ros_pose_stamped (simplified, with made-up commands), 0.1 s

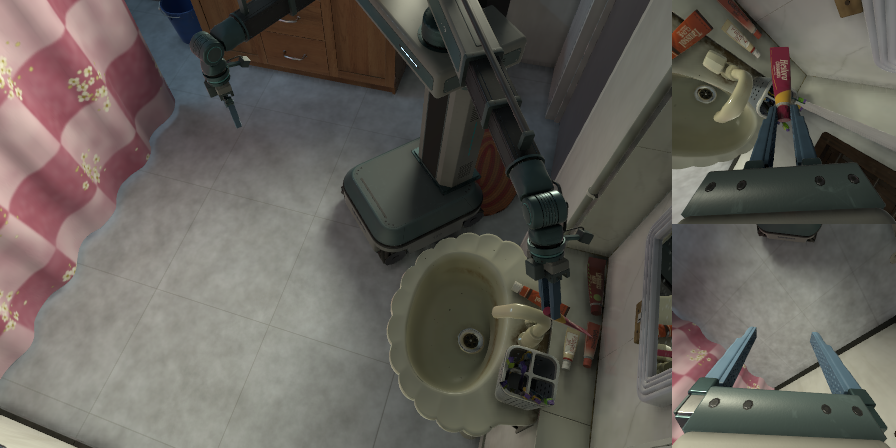R 656 16 1093, 0 0 -100, 0 100 0, 80. L 249 919 1136, 8 57 -82, 4 82 57, 18. Camera 730 1075 2167, -15 -47 -87, -90 43 -8
right_pose: {position: {x: 0.6555, y: 0.0156, z: 1.0932}, orientation: {x: 0.000, y: -1.000, z: 0.001, w: 0.001}}
right_gripper: {position: 0.0800}
left_pose: {position: {x: 0.2489, y: 0.9190, z: 1.1358}, orientation: {x: 0.030, y: 0.953, z: 0.299, w: 0.034}}
left_gripper: {position: 0.0183}

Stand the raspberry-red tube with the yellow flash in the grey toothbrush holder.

right_pose: {position: {x: 0.6555, y: 0.0156, z: 1.0933}, orientation: {x: 0.000, y: -1.000, z: 0.001, w: 0.001}}
left_pose: {position: {x: 0.2671, y: 0.9560, z: 1.1375}, orientation: {x: -0.071, y: 0.948, z: 0.286, w: 0.120}}
left_gripper: {position: 0.0125}
